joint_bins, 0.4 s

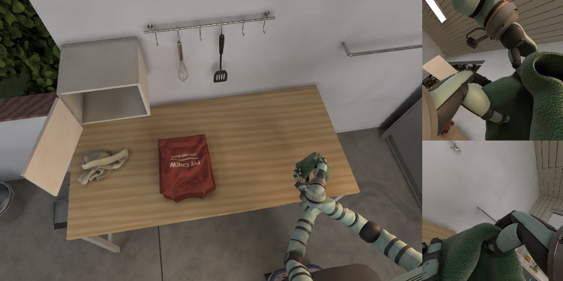R joints 61 -8 -34 70 -16 -113 114, 619 4 1077, 67 -29 -69, 52 -48 71, 8, tips 10 28 104, 17 47 104, 4 49 105. L joints 37 -1 -32 58 40 82 -25, 609 62 1018, 94 -21 28, 2 -76 -65, 65, tips 13 -1 105, 18 -79 107, 4 -78 105. Torso joints 281. Base. Camera 154 579 2335, 46 -7 -89, -14 -99 0

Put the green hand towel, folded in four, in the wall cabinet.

128 128 128 128 128 128 128 0 128 128 128 128 128 128 128 128 128 128 128 128 128 128 128 128 210 128 134 128 128 128 127 127 126 128 128 128 128 128
